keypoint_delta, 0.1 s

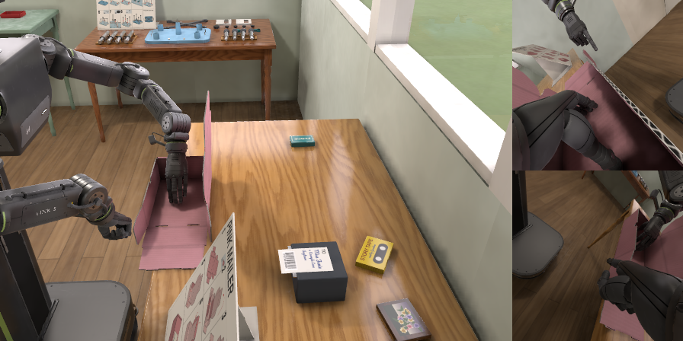R -350 739 830, 5 96 -26, 18 25 95, 0, tips 22 70 73, 22 120 82, 4 34 54, -9 32 49, -20 31 46. L -253 774 1125, 0 100 -2, -5 2 100, 81, tips 13 10 103, 18 -88 105, 3 -90 105, -10 -90 102, -23 -88 85. Base. Camera 1567, 0 53 85, 100 1 0

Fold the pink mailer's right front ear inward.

R530498496501500499500500499t500500500i500500499m500500500r500500500l499500500 L500506498499497505499502505t500500501i500498500m500501501r500500500l500500500 B500500500
